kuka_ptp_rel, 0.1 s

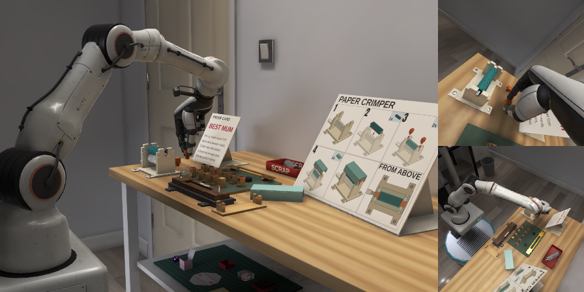R joints -23 35 70 20 73 -101, 636 400 75, 1 4 -100, 3 100 4, 3, tips 22 50 176, 23 84 178, 10 64 89, -14 61 79, -31 59 72. Torso joints 345. Camera -122 -1044 365, 51 84 -17, 85 -52 -1

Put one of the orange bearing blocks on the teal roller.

PTP_REL {A1 -0.21, A2 -2.82, A3 1.96, A4 -0.53, A5 0.66, A6 0.56}
GRIP(0.0)
